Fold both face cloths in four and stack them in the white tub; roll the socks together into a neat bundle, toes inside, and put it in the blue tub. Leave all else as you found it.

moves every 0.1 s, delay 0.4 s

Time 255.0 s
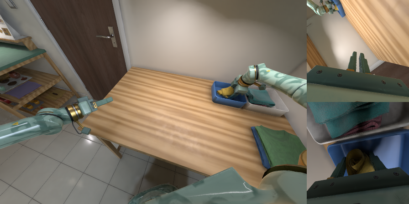C549 R631623377510594532470534411066e621554289 L450592329567526569435566538009e371552237 E483549

R490474495
R485474496
R476471498
R469468499
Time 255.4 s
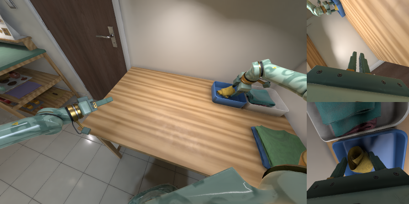C549 R630615374511594533470534411066e624550285 L450592329567526569435566538009e371552237 E483549

R466467500
R466467500
R466467500e495494509
R469470500e494492511
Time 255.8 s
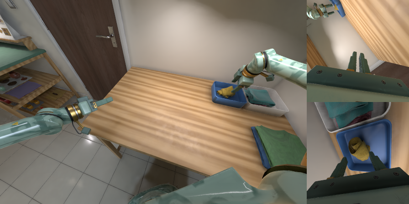C549 R620602373511594533470534411066e625546283 L450592329567526569435566538009e371552237 E483549

R475475500e494495510
R482483500
R492491500
R498497500
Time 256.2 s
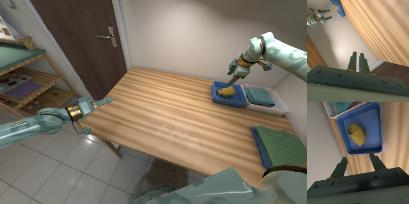C549 R606588372511594533470534411066e624544286 L450592329567526569435566538009e371552237 E483549

hold
hold
L500500499500500500540
L500499499500500500540
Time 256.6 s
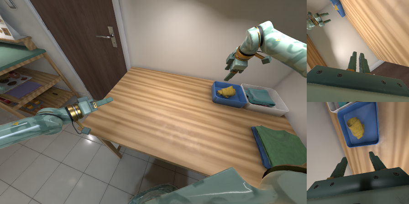C549 R601584372511594532470534411066e622543288 L450592329567526569435566538009e371552237 E483549

L500499500500500500540
L500499500500500500521
hold
L500500499
hold
